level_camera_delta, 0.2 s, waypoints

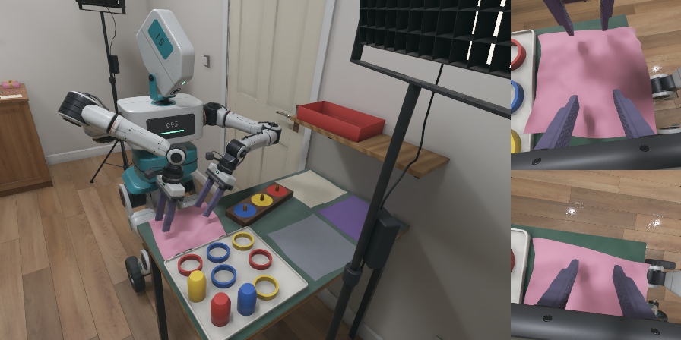R -273 670 801, -20 97 -16, -59 0 80, 58. L -148 668 892, -43 84 -32, -60 0 80, 58. Base. Camera 723, 4 48 88, 100 -8 0

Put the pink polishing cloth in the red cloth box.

R504509500500504500500 L507509496500505501500 B500500500
